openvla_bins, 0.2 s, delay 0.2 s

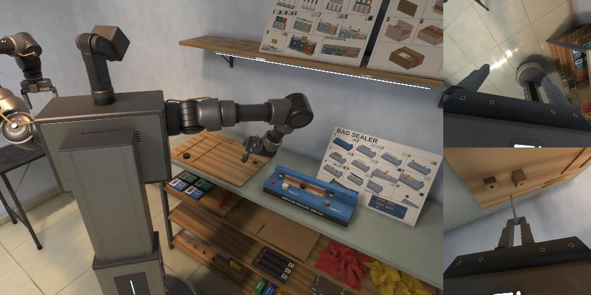R 170 -12 1457, 11 -1 99, -92 -37 10, 15. L -825 -195 1309, 1 86 52, 98 -10 16, 110. Base. Camera 864, -1 -86 -52

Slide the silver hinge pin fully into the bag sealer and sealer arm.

140 133 116 122 130 158 20 128 128 128 128 128 128 255 128 128 128
